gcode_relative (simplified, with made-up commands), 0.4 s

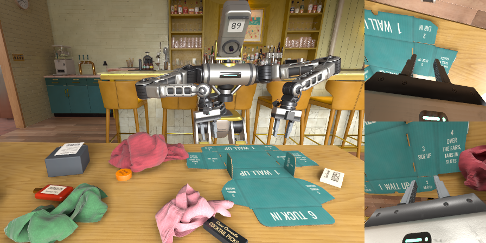R 368 -153 88, 8 14 -99, 9 -99 -13, 44. L 370 179 88, 8 -13 -99, 11 99 -13, 44. Base. Camera 1191 -316 402, -96 5 -28, 5 100 0

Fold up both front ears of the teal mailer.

T1 G91 G1 X-39.6 Y-7.5 Z-8.8 A-1.2 B-1.9 C1.8 S44.0
T2 G91 G1 X-39.4 Y8.0 Z-9.2 A0.9 B-1.7 C-1.7 S44.1
